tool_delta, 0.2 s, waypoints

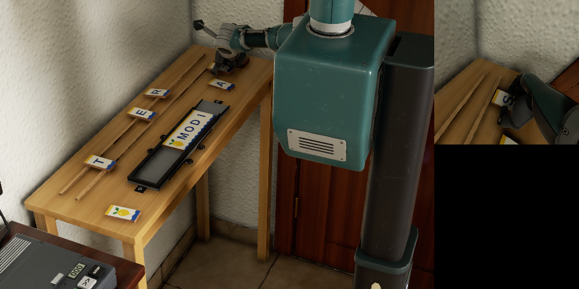R -12 1078 1931, -32 92 20, 44 -4 90, 19, tips 17 22 107, 17 69 108, 6 44 71, -10 40 63, -21 39 57. Base. Camera 1082, -1 58 82, 100 2 0

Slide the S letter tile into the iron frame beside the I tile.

R502486477500508501485t500503499i500495499m500500497r500500498l501500498 B500500500
